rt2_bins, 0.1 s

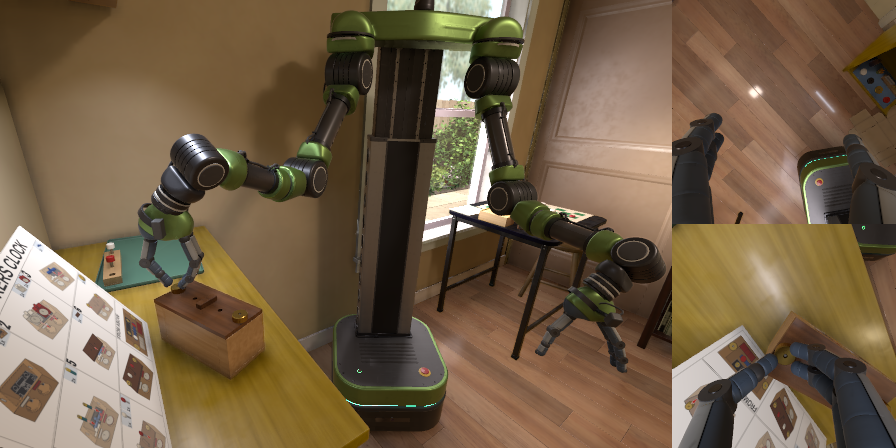R 614 -566 940, 0 1 -100, -13 99 1, 13, tips 0 -16 145, 12 15 147, -12 14 147. L 613 282 767, 22 -6 -97, -25 -97 0, 126, tips 0 75 145, 12 -74 147, -12 -74 147. Base. Camera 1159 -273 1258, -94 2 -34, 1 100 3

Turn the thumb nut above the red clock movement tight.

0 128 128 127 127 127 163 229 128 128 128 128 128 128 128 128 128 128 128 128 128 128 128 0 128 128 128 128 128 128 128 128 128 128 128 128
